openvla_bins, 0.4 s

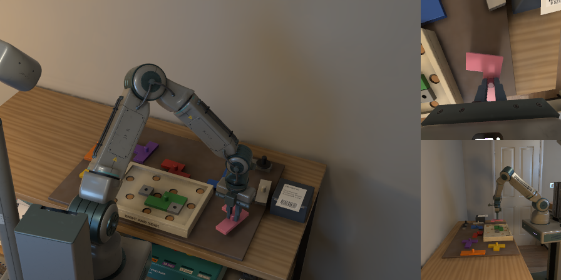R 71 235 1848, -5 80 60, 88 32 -34, 15. Base. Camera 1363, 6 -80 -59

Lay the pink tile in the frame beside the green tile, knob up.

58 109 122 120 219 196 18 128 128 128
